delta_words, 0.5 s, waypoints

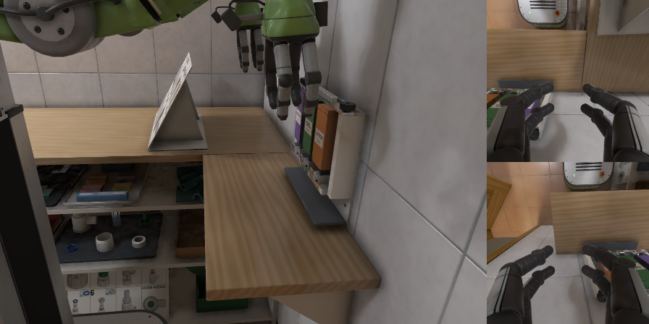R 73 118 496, 10 99 1, -12 0 99, 44, tips 18 -30 147, 18 30 147, -18 30 146, -18 -30 146. L 23 117 923, 10 99 1, -11 0 99, 43, tips 18 30 147, 18 -30 147, -18 -30 146, -18 30 147. Base. Camera 404, 1 40 92, 100 -2 0

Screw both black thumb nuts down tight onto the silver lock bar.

done
